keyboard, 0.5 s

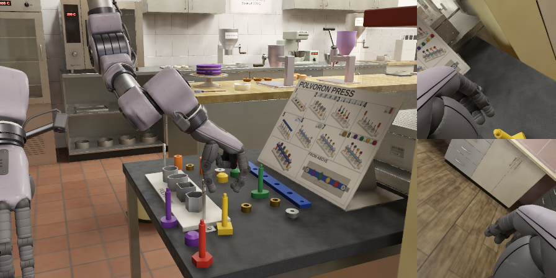R -245 273 466, 0 100 0, 36 0 -93, 96, tips 15 -12 123, 26 105 124, 5 106 125, -16 106 122, -40 102 103. L 32 294 753, 0 100 0, -98 0 -21, 32, tips 15 -23 124, 23 -71 126, 5 -70 125, -11 -40 66, -27 -38 59. Base. Camera 397, 0 25 97, 100 0 0

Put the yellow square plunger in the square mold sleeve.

L> f38 x12 index 0 3 0 middle 0 1 0 ring 0 0 1 little 0 0 1
